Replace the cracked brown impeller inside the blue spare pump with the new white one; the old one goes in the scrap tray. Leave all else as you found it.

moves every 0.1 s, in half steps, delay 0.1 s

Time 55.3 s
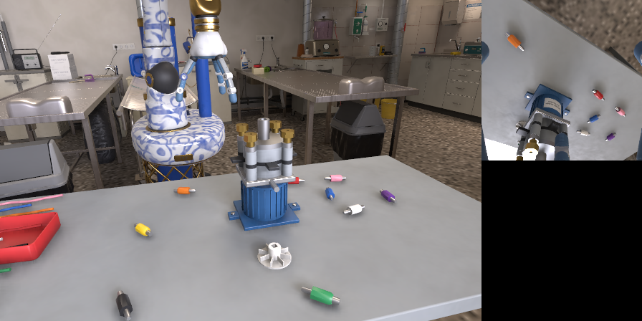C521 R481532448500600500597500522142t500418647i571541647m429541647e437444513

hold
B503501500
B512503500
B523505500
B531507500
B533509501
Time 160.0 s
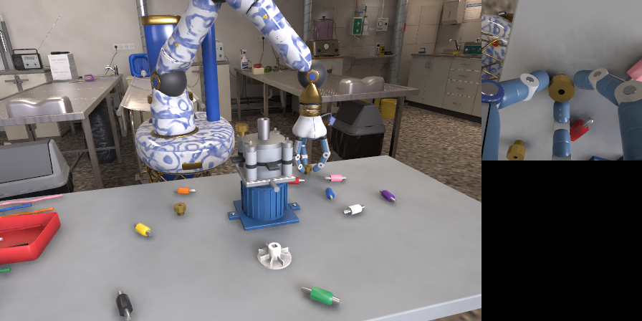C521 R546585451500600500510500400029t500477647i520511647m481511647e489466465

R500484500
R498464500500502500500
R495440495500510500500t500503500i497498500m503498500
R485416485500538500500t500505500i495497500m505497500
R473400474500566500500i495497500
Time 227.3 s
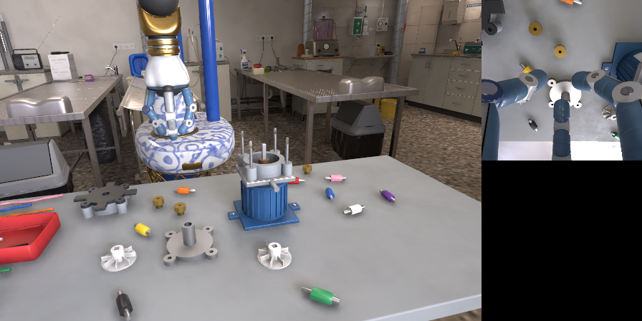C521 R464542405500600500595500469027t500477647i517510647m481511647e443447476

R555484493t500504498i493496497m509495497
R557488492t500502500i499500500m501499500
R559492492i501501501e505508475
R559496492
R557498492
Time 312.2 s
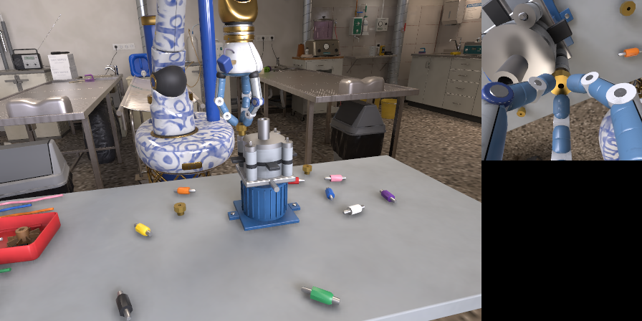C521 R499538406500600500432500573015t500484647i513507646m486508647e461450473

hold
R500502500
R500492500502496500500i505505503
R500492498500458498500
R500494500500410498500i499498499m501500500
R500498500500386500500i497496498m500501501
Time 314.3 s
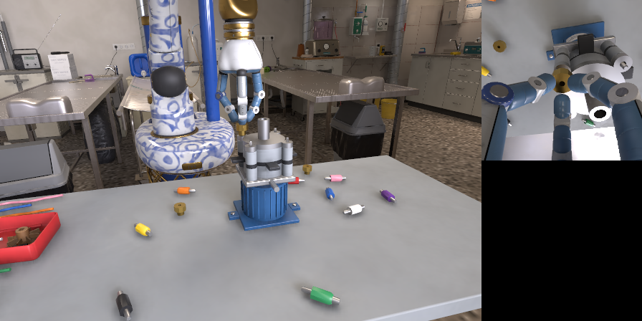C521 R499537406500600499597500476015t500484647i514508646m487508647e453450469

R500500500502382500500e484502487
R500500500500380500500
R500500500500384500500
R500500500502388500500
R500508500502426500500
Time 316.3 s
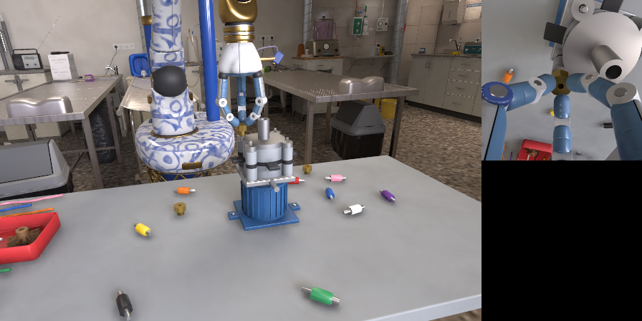C521 R499538406501600499475500403014t500485646i513507646m487508647e457450471

R500510502502622502500t500500501
R500510502502622502500
R500510502500622500500i501503502
R500510502500620500500i502504502
R500510502500622500500
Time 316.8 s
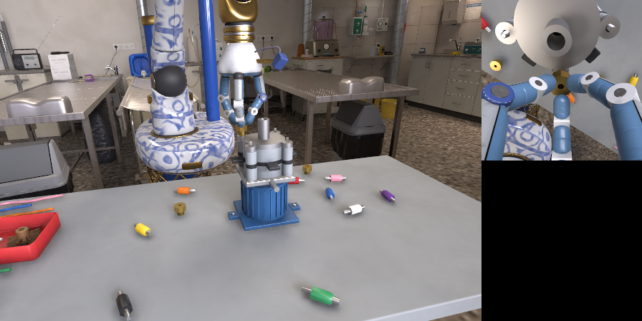C521 R499538406500600499404500471014t500485647i513507647m486508647e459450472

R500510502502620500500
R500510502502620500500t500499500m500498500
R502510502500616500500
R502510502500576500500
hold
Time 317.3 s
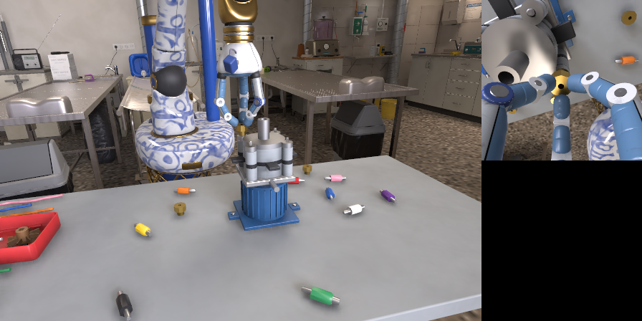C521 R499538406500600499430500572015t500484646i513507646m486508647e462450474

R502510500502506500500i502504502
hold
R500508500500502500500
R500500500i503505502
R500492500500496500500
R500492500500456498500
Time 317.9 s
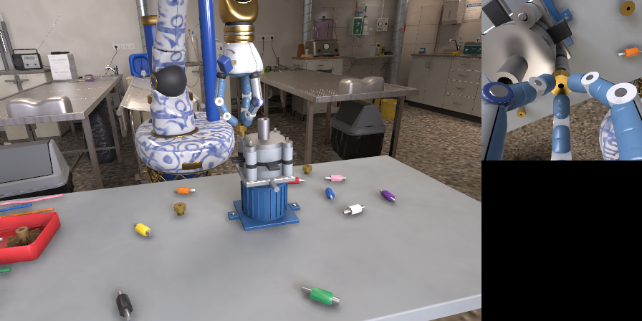C521 R499538406499600500432500573015t500484647i514508647m486507647e462450474

R500494500500410498500i499498499m500501500
R500498500500388500500i498496499
R500500500500382500500
R500500500502380500500i499498499
R500500500502380500500
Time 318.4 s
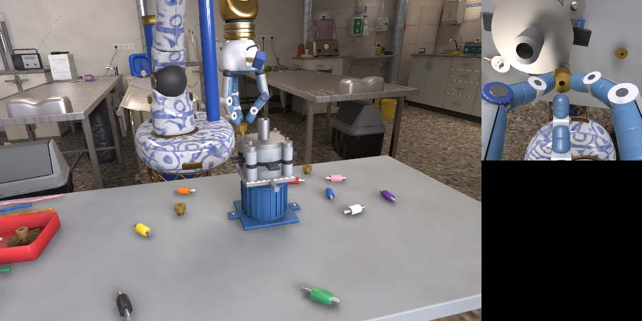C521 R499537406500600500400500492016t500484647i514508647m486507647e460450473

R500500500500380498500
R500500500500382498500
R500500500500382500500
R500500498502382500500
R500498500502382500500
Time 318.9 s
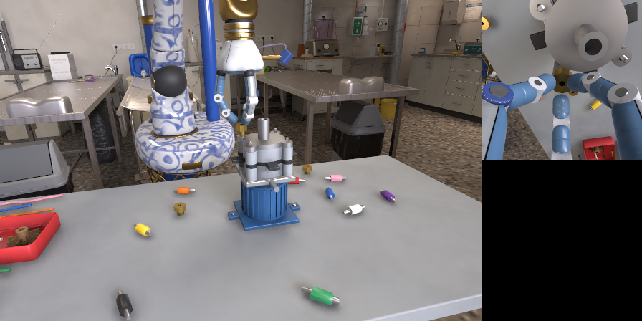C521 R500537406500600500465500407015t500484647i514508647m486507647e458450471

R498500500500382500500e484502490
R500500500500382500500
R500500500502382500500
R500500500502382500500
R500500500500382500500
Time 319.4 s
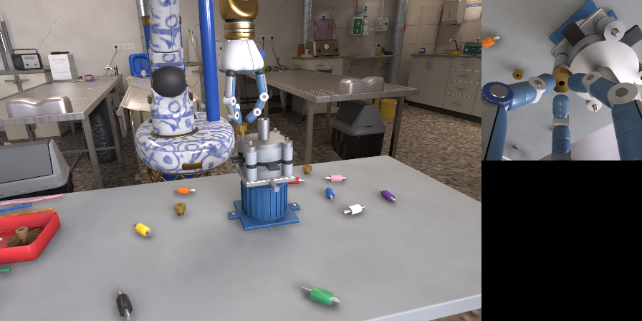C521 R499537406500600500560500420015t500484647i514508647m486507647e455450470

R500500500500384498500
R500500500502382500500
R498500500502380500500
R500500500500380500500
R500500500500382500500
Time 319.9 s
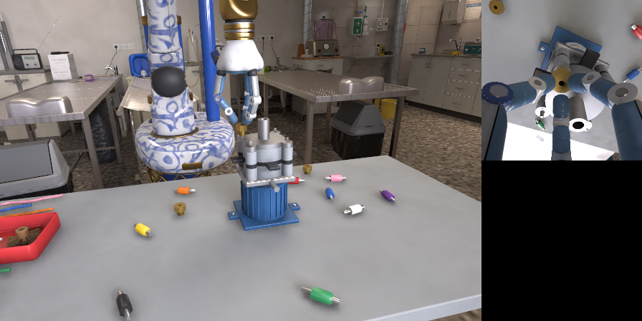C521 R499537406500600500598500520015t500484647i514508647m486507647e452450468

R500500500500388500500
R500508500500428500500
R500518502500480500500
R500516502500540500500
R500510500500592500500m500501500
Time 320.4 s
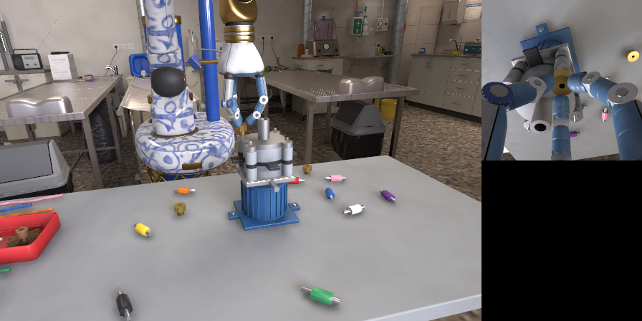C521 R499539406500600500560500580015t500484647i514507646m486507646e450451466

R500510500500616500500t500501500
R500510500500622500500m500501501
R500510500500622500500i499502501
R500510500502620500500m500501501
R500510500502622500500
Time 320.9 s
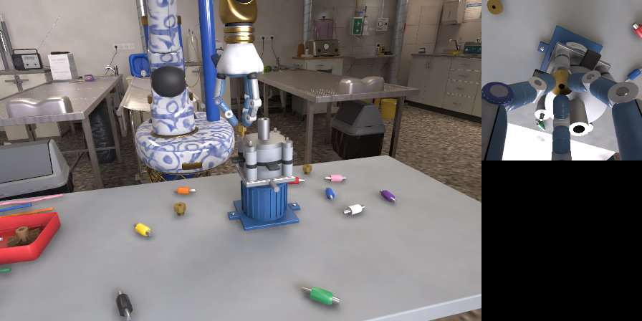C521 R499539406500600499599500486015t500484647i514507646m487507646e454450468

R500510500500622500500i499502501
R500510500500622500500
R500510500500622500500m500502501
R500510500500622500500
R500510500500622500500i499503501
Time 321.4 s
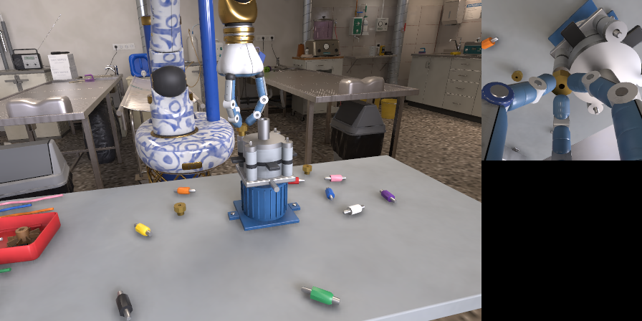C521 R499539406500600500541499409015t500484647i514507646m486507646e456450470

R500510500502620500500
R500510500502622500500
R500512500500620502500
R498512500500622502500
R498510500500622500500
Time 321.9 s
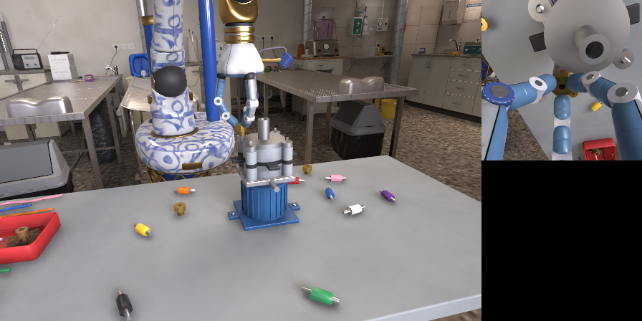C521 R500539406500600499427499431015t500485647i514507646m486508646e459450472

R498510500500622500500m500500501
R500512500500620500500
R500512500500622500500i498504501
R500512500500622500500
R500512500500616500500
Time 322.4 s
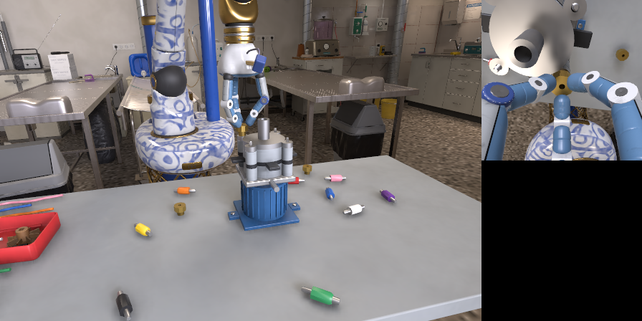C521 R499539406500600499407500537015t500485647i514507646m486508647e462450474

R498512502502576500500i498504501
R500512502502530500500t500499500
Rm501500501
hold
R500510500
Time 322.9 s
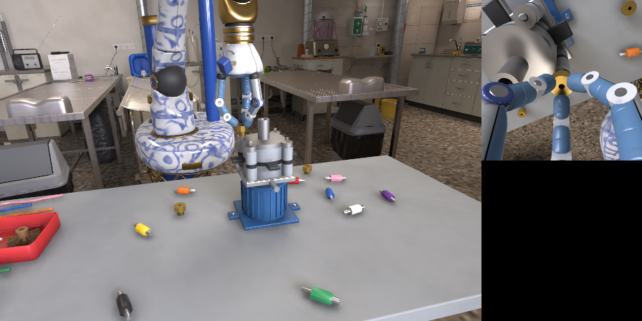C521 R499539406500600500432500573015t500484646i514507647m487508647e463450474

R500502500
R500494500500496500500m501501501
R500494500500456500500i499504501
R500496500500410500500i501499500
R500498500500388500500i501497499m500499499
R500498500500384498500
